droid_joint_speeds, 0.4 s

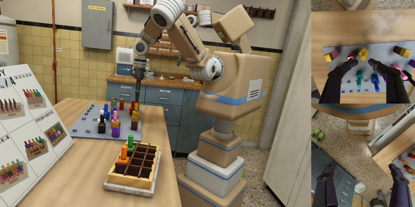R joints 162 -20 -115 72 -50 77 107, 279 50 1140, 0 0 -100, 0 100 0, 126, tips 0 -74 146, 0 74 147. L joints -5 132 8 129 -60 30 98, 274 425 974, 0 0 -100, -71 70 0, 24, tips 0 21 146, 0 -20 146. Torso joints 437. Base. Camera -418 1071 1223, 64 -72 -27, -73 -68 10

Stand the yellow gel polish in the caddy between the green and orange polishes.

[0.00, 0.00, 0.00, 0.00, 0.00, 0.00, 0.00, 0.00, 0.000, 0.000, 0.000, 0.000, 0.000, 0.000, -0.12, -0.08, -0.04, 0.05, 0.05, -0.19, 0.05, 0.80, 0.000, 0.000, 0.000, 0.000, 0.000, 0.000, 0.000, 0.000, 0.000, 0.000]
